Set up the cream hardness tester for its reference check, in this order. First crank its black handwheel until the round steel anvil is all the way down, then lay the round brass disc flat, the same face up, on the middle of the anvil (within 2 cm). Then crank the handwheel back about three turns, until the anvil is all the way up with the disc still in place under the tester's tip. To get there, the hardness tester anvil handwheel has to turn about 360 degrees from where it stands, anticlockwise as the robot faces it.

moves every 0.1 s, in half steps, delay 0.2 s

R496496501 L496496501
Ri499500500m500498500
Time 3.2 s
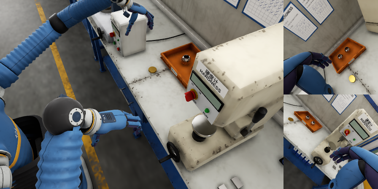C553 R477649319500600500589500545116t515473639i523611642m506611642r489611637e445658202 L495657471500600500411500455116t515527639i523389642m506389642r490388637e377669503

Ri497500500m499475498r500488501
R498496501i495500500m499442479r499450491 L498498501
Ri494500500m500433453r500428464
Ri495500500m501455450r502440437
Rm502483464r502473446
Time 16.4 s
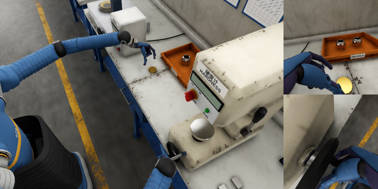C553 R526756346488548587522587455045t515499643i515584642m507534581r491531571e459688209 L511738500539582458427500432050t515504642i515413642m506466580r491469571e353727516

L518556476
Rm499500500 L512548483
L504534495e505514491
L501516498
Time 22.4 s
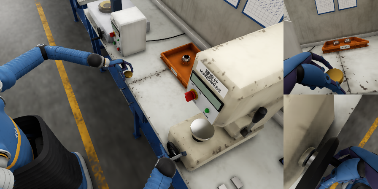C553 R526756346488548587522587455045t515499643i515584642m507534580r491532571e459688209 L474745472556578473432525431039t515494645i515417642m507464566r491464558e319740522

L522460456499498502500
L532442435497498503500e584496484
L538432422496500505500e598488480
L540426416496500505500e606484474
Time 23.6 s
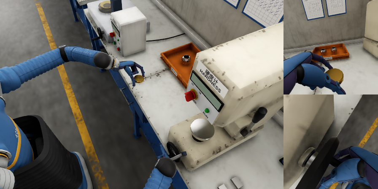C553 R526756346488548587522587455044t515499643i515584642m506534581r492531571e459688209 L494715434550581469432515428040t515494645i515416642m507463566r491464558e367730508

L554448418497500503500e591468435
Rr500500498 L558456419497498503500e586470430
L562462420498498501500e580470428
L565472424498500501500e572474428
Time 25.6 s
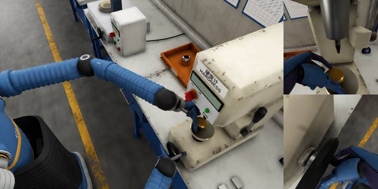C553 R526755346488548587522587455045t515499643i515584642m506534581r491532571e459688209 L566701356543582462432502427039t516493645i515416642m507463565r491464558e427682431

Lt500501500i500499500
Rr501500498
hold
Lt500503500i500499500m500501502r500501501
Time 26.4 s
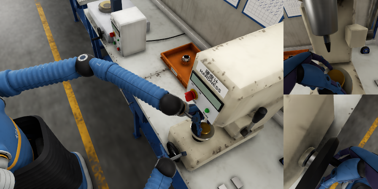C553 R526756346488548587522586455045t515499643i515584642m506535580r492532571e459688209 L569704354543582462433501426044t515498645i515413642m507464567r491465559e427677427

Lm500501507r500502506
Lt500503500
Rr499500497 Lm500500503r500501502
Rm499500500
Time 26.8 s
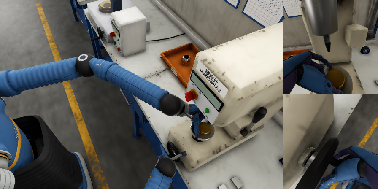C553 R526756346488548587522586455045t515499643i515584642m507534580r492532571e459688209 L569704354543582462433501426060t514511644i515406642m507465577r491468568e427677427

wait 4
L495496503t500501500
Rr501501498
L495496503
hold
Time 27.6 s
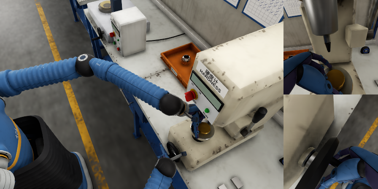C553 R526756346488548587522587455044t515499643i515584642m506534581r491531571e459688209 L568704354543582462433501426061t515511644i515406642m507465580r491469570e427677427

hold
Rm501501499
L488486507t500495498i500503500
L471470519t500492498i500506500
L447464536t500491499i500509500
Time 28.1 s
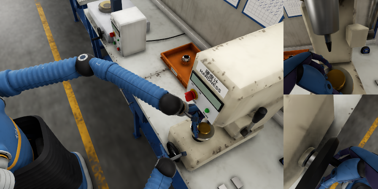C553 R526756346488548587522587455044t515499643i515584642m506534581r492532571e459688209 L568704354543582462433501426062t514512644i515406642m507465580r491469570e427677428

Rr499500497 L422472550t500500502i500502500e474492586
L406482555t501495499i501506499m500500497r500499497e465494600
Rm499500500 L398488555t501501497i500496499m500500501r500500501e459496602
L396494552t500503497i500496500r500500501e456502597
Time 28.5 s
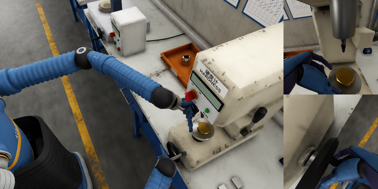C553 R526756346488548587522586455045t515499643i515584642m507535580r492532571e459688209 L559699361544582462433502426051t514506645i515413643m507465580r491469570e423675441

Rr500500498 L395494550t500504498e453504592
L395496550e451502587
L397496550e451500579
L408496543
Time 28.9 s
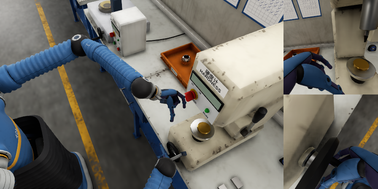C553 R526756346488548587522587455044t515499643i515584642m506534581r491532571e459688209 L538698372544581462433502426055t515507642i515410642m507465581r491468570e413673463

L428496532
L454498520
Rr501500498 L478496510
hold
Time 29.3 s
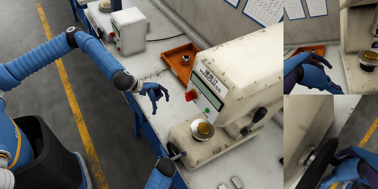C553 R526756346488548587522587455045t515499643i515584642m506534581r491532571e459688209 L520698381544581462433502426055t515508641i515409642m507465581r491468570e403673478

Rm501501499
hold
R499496496
R490506514
R479516535r499501497
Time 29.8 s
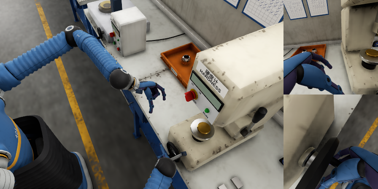C553 R526756346488548587522587455045t515499643i515584642m507535580r492532571e459688209 L517698382543582462433501426055t515508641i515409642m507465581r491468570e402674480

R468512557r499500499
R463496566m500499501r500500501
R469460553r500499502
R478428537
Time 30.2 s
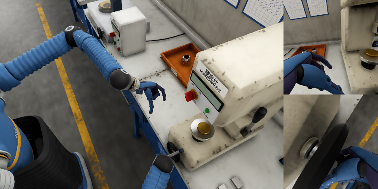C553 R523758352487548587522586455045t515499643i515584642m507535580r491532568e462688213 L517698381543582462433501426055t515508641i515409642m507465581r491468570e402674480

R491408516 L496494501
R500402500e499470502 L496496501
R514402475m500499499e492470493 L496496499
R525414458m499499499e488482486
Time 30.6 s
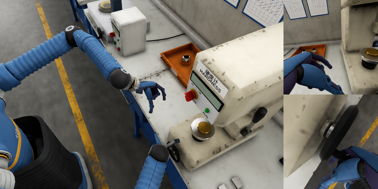C553 R519749359487547587522587457045t515499643i515584642m507535581r491532571e464686215 L517698382543582462433501426055t515508641i515409642m507465581r491468570e401674481

R537438440e485494481
R542468431e484502478
R540504429e482510476
R530536434e485518479 L496496501
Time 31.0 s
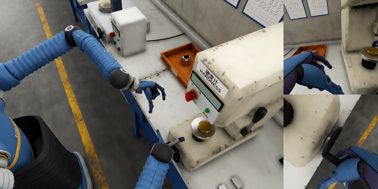C553 R522733352488547588522587456044t515499643i515584642m506534581r491531572e460682211 L517698382543582462433501426055t515508641i515409642m507465581r491468570e402674480

R518566455e491526487
R508584481m501502500e504526501 L498496501
R497588503m501502500 L499496502
R488588517r500501500
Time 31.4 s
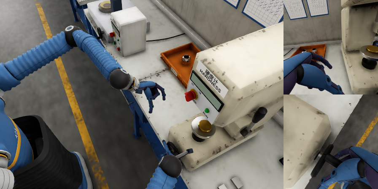C553 R529739341487549586522586454044t515499643i515584642m506533580r491530570e457685206 L517698382543582462433501426055t515508641i515409642m507465581r491468570e402674480

R476576539
R467558553 L495494503
R457530573e532504541
R453498586e534488546 L495494503e504498493
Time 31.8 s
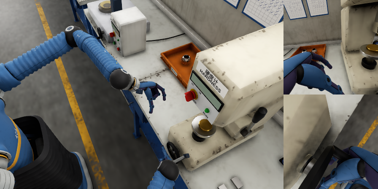C553 R528756343487549586523586454046t515498642i515584642m507535580r491532570e459689208 L517698382543582462433501426055t515508641i515409642m507465581r491468570e402674480

R460458576m500499500
R472420552
R485410523
R497410503
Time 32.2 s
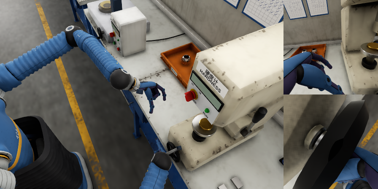C553 R521758357485546588522588458045t515499643i515584642m507535580r491532570e463689215 L518698382543582462433501426055t515508641i515409642m507465581r491468570e401673481

R510404482e495472494
R519410466e488470490 L498496499
R530426449r500499499
R538452436r500498498
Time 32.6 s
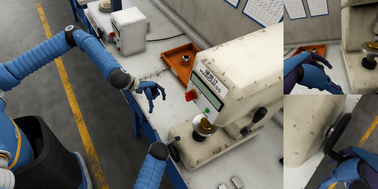C553 R519741358488546588522588457045t515499643i515584642m507535581r492532571e462684214 L517698382543582462433501426055t515508641i515409642m507465581r491468570e401673480

R541488427
R537520427
R524554447
R513578471m499502500e499522496 L498498501
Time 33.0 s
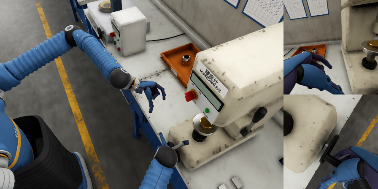C553 R526732347488548587522587456044t515499643i515584642m507534580r492530571e458683209 L517698382543582462433501426055t515508641i515409642m507465581r491468570e401673480

R500590494r500501500e505522504
R493586508m500501500e510524509
R481584530e520522523 L498494501
R473568548r500500501
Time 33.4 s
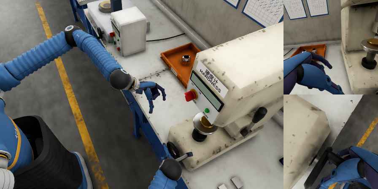C553 R529745340487549586523586454046t515498642i515584642m506534580r491531570e457686207 L517698382543582462433501426055t515508641i515409642m507465581r491468570e402673480

R461544566
R454514582
R455474578 L493494504
R463436566e523470536 L493494504
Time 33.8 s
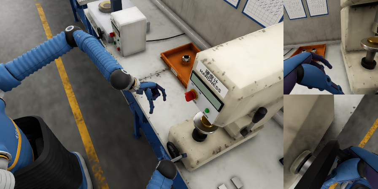C553 R525760347486548587522587456045t515499642i515584642m506535580r492531571e461690211 L518698381543582462433501426055t515508641i515409642m507465581r491468570e402674480

R478412537 L494494500
R492408512
R505410489
R516408476m500499499
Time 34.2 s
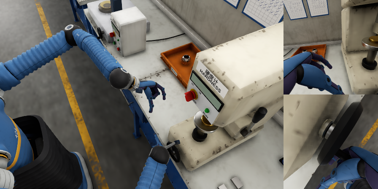C553 R519751359486546587522588457045t515499643i515584642m506535581r492531571e464686216 L517697382544582462433501426055t515508641i515409642m507465581r491468570e401672481

R526418456m500498499 L498494499
R537436440r499499498
R540470431 L497496503
R539504426e482506476 Le505506497
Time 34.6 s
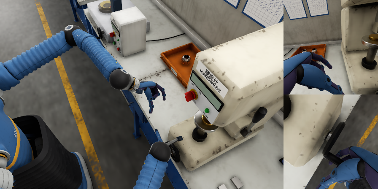C553 R521735355488547588521587456045t515499643i515584642m506534581r492532572e461683212 L517698382543582462433501426055t515508641i515409642m507465581r491468570e401672480

R529540438e487512479
R519568458r500501499 Le508514494
R507582483m500502500
R496590501m501502500
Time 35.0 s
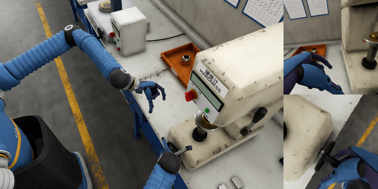C553 R528735342488549587522586455044t515499642i515584642m506532580r491530570e457684207 L517699382543582462433501426055t515508641i515409642m507465581r491468570e401673480

R485588521m500501500r500501500 L497500503
R478576539r500500501
R470556551
R461534566e527502535 L498496501
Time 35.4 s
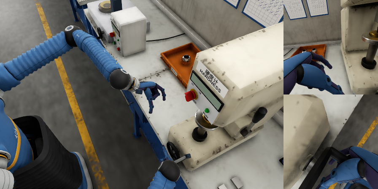C553 R528754342487549586523586454046t515498642i515584642m507534580r491532570e459689208 L517698382543582462433501426055t515508641i515409642m507465581r491468570e402674480

R464510564
R471492554 L493492504
R479490533 L493496504
hold
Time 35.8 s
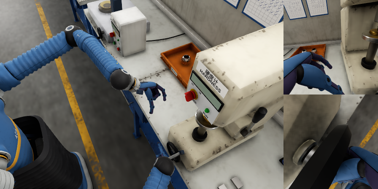C553 R524761351485547587522587457045t515499643i515584642m506534580r491531571e462689212 L518698381543582462433501426055t515508641i515409642m507465581r491468570e401673481

hold
hold
R490490514 L498496499
R493488508
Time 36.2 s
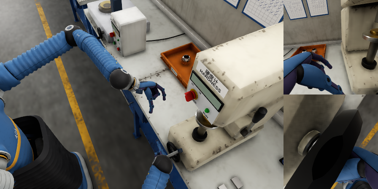C553 R522761353484544588523589459045t515499643i515584642m506534580r491531571e462690213 L517698382543582462433501426055t515508641i515409642m507465581r491468570e401673481

R501482496 L496496499
R497478482 L495496503
R485478473
R466490469
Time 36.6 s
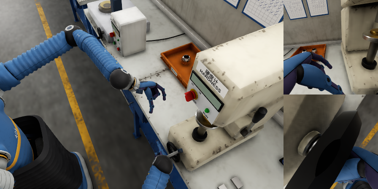C553 R523760353484544588522589459045t515499643i515584642m506534580r491531571e462690212 L517698382543582462433501426055t515508641i515409642m507465581r491468570e401673481

R448496465
R441492455t500496499i500503500 L498498499
R444480443t500493499i500507500
R456470430t500490501i500510500
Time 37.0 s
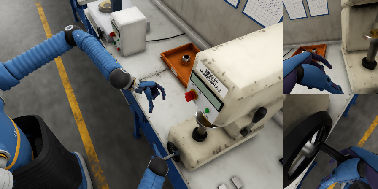C553 R516758346487548587522587456045t515499643i515584642m506534580r491531571e457690206 L517698382543582462433501426055t515508641i515409642m507465581r491468570e401673480

R467462423t500491501i500507500 L498496501
R476464428t500494501
R482472442t500498500
R488480465
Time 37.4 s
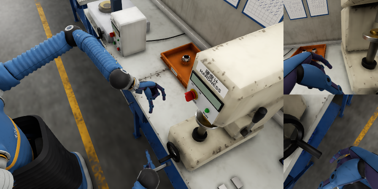C553 R507753332487548587523586455059t515490643i515593642m506534580r491531571e444692193 L517698382543582462433501426055t515508641i515409642m507465581r491468570e401673481

hold
hold
hold
L496494501
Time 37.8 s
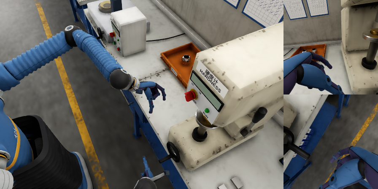C553 R505750324487548587522587455061t515488643i515594642m506534580r491531571e437693187 L517698382543582462433501426055t515508641i515409642m507465581r491468570e401673481

L496494501
R498496499
hold
hold
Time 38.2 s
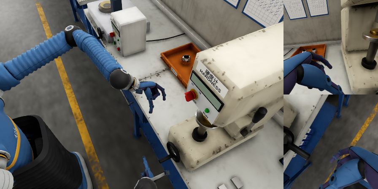C553 R505750324487548587522587455061t515488643i515594642m506534580r491531571e437693187 L517698382543582462433501426055t515508641i515409642m507465581r491468570e401673481

hold
hold
hold
hold
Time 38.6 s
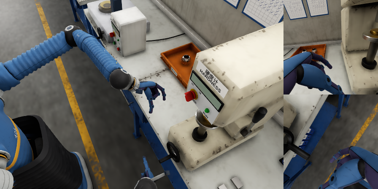C553 R505750324487548587522587455061t515488643i515594642m506534580r491531571e437693187 L517698382543582462433501426055t515508641i515409642m507465581r491468570e401673481

hold
hold
hold
hold
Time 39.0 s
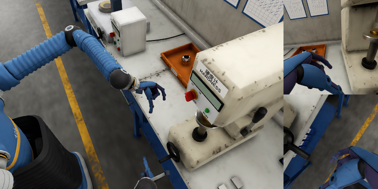C553 R505750324487548587522587455061t515488643i515594642m506534580r491531571e437693187 L517698382543582462433501426055t515508641i515409642m507465581r491468570e401673481

done
